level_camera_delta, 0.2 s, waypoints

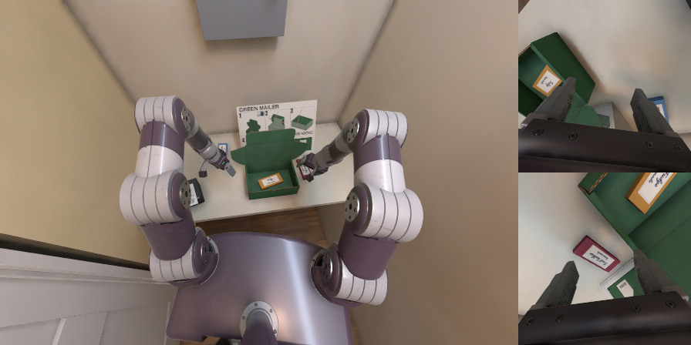R 232 716 482, -14 93 35, -90 -27 35, 82. L -158 704 470, 24 96 12, -82 14 55, 82. Base. Camera 1696, 0 84 54, 100 0 0

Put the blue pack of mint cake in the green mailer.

R511516526507472485500 L460505546500482506500 B500500500
